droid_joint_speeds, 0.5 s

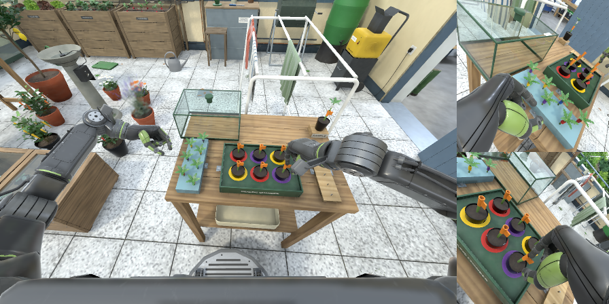R joints 43 64 -47 141 47 -79 51, 383 -196 117, 4 0 -100, 96 28 3, 10, tips 16 29 124, 15 65 126, 6 43 73, -10 40 66, -21 39 60. L joints 42 46 -34 71 114 -83 -5, 474 227 89, -55 -65 -53, -81 57 14, 10, tips 15 -29 124, 16 -64 125, 6 -43 75, -10 -40 66, -21 -39 60. Torso joints 427. Base. Head 0 52. Camera 97 0 550, 62 0 -78, 0 -100 0

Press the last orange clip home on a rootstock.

[-0.05, 0.00, -0.03, -0.01, -0.06, 0.05, 0.00, 0.90, 0.000, 0.000, 0.000, 0.000, 0.000, 0.000, 0.000, 0.000, 0.000, 0.000, 0.000, 0.000, 0.000, 0.000, 0.000, 0.01, -0.01, 0.00, -0.01, 0.00, 0.00, 0.00, 0.89, 0.000, 0.000, 0.000, 0.000, 0.000, 0.000, 0.000, 0.000, 0.000, 0.000, 0.000, 0.000, 0.000, 0.000, 0.000, -0.001, 0.000, 0.000, 0.000, 0.00, 0.00]
